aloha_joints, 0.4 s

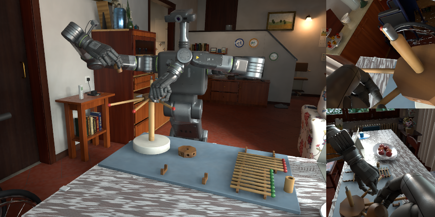R joints 99 44 -69 64 136 -94 -13, 490 -201 409, -51 39 -76, 53 84 8, 30, tips 15 25 124, 23 69 125, 6 69 125, -10 43 56, -22 42 51. L joints 96 29 -83 104 75 -65 30, 484 -5 250, 2 1 -100, -67 74 0, 0, tips 18 -37 106, 19 -56 108, 6 -45 63, -10 -43 56, -21 -40 52. Torso joints 271. Base. Camera 1423 279 476, -93 -27 -24, -28 96 1
[1.679, 0.508, -1.454, 1.809, 1.317, -1.133, 0.524, 0.00, 0.018, -0.037, 0.106, 0.019, -0.056, 0.108, 0.006, -0.045, 0.063, -0.010, -0.043, 0.056, -0.021, -0.040, 0.052, 1.726, 0.776, -1.205, 1.111, 2.382, -1.641, -0.227, 0.31, 0.015, 0.025, 0.124, 0.023, 0.069, 0.125, 0.006, 0.069, 0.125, -0.010, 0.043, 0.056, -0.022, 0.042, 0.051, 0.271, 0.000, 0.000, 0.000]

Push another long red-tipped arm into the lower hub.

[1.663, 0.485, -1.436, 1.742, 1.395, -1.105, 0.347, 0.00, 0.019, -0.042, 0.103, 0.020, -0.051, 0.105, 0.006, -0.044, 0.063, -0.010, -0.043, 0.056, -0.020, -0.040, 0.053, 1.726, 0.776, -1.204, 1.111, 2.382, -1.640, -0.227, 0.16, 0.016, 0.037, 0.122, 0.022, 0.064, 0.123, 0.006, 0.063, 0.123, -0.010, 0.043, 0.056, -0.022, 0.042, 0.051, 0.271, 0.000, 0.000, 0.000]
